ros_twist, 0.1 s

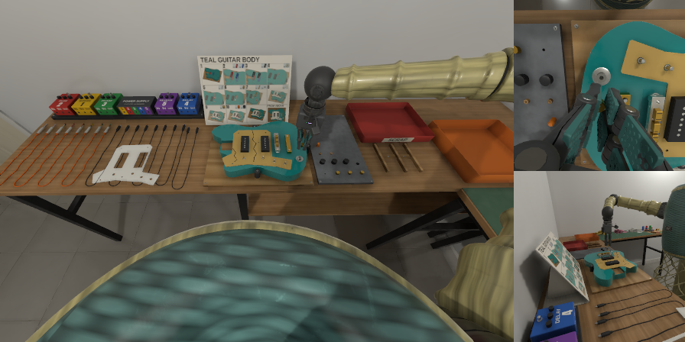R 625 -107 130, 1 0 -100, 17 99 0, 8. Base. Head 7 55. Camera 122 8 635, 57 7 -82, 12 -99 0

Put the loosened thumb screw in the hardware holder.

twist: {linear: {x: -0.156, y: -0.210, z: -0.025}, angular: {x: -0.02, y: -0.07, z: -0.88}}
gripper: {position: 0.000}
cmd_vel: {linear: {x: 0.000, y: 0.000}, angular: {z: 0.00}}
head: {pan: 0.00, tilt: 0.00}
